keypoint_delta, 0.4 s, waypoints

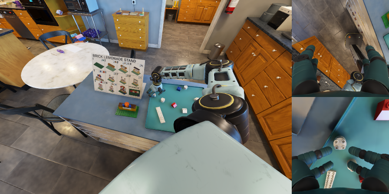R 77 611 488, 0 100 0, 89 0 45, 30, tips 19 -23 109, 19 23 109, -19 23 109, -19 -23 109. L -465 82 -81, 0 100 0, 75 0 66, 112, tips 19 66 131, 19 -66 131, -19 -66 131, -19 66 131. Base. Head -41 52. Camera 646, 0 79 61, 100 0 0

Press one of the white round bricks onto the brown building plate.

R498521500498500497505499502t500499499i500500500m500500500r500501500 L500500500500500500500500500 B500500500 E501500
